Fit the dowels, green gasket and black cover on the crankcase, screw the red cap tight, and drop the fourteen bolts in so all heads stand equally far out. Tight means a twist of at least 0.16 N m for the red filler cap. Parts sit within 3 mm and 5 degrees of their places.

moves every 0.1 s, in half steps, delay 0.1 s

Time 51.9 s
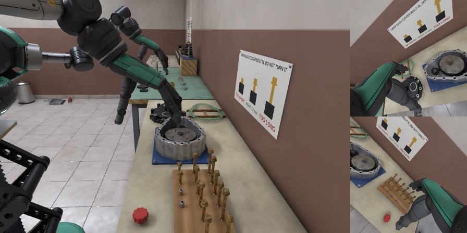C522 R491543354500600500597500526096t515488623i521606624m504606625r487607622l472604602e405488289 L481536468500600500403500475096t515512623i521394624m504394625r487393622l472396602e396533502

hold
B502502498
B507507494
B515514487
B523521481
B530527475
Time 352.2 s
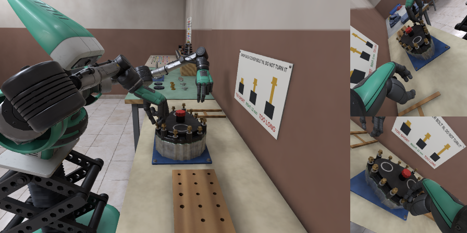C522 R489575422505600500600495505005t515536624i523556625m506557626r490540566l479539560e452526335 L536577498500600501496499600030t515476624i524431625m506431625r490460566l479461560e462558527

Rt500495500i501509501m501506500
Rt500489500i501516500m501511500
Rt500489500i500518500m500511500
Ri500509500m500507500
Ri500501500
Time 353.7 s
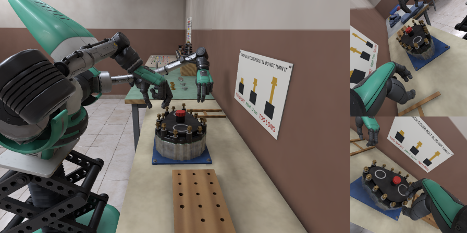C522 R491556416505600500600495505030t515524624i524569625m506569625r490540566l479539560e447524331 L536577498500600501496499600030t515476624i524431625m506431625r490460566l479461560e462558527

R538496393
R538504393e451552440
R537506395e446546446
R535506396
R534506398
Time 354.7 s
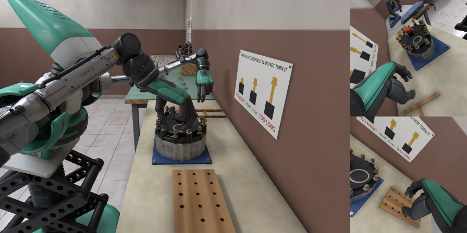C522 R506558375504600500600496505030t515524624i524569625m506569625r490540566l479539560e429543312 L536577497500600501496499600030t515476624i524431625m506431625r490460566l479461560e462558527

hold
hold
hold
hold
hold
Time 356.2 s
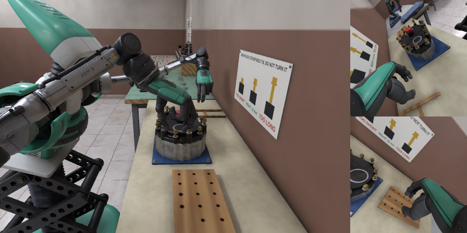C522 R506558375505600500600495505030t515524624i524569625m506569625r490540566l479539560e429543312 L536577497500600501496499600030t515476624i524431625m506431625r490460566l479461560e462558527

done
